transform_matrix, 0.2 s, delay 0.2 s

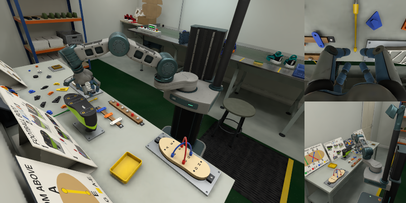R 426 -473 77, -34 4 -94, -74 -63 24, 45, tips 0 -32 158, 32 0 158, 0 32 158, -32 0 158. Base. Camera 942 287 609, -71 -43 -57, -56 82 7
matrix: 0.580 -0.742 -0.335 0.426 -0.778 -0.627 0.042 -0.473 -0.241 0.236 -0.941 0.077; gripper: 0.045; thumb: 0.000 -0.032 0.158; index: 0.032 0.000 0.158; middle: 0.000 0.032 0.158; ring: -0.032 0.000 0.158
base: 0.000 0.000 0.000

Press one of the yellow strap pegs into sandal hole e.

matrix: 0.577 -0.751 -0.320 0.421 -0.783 -0.620 0.044 -0.475 -0.232 0.225 -0.946 0.055; gripper: 0.020; thumb: 0.000 -0.019 0.158; index: 0.019 0.000 0.158; middle: 0.000 0.020 0.158; ring: -0.019 0.000 0.158
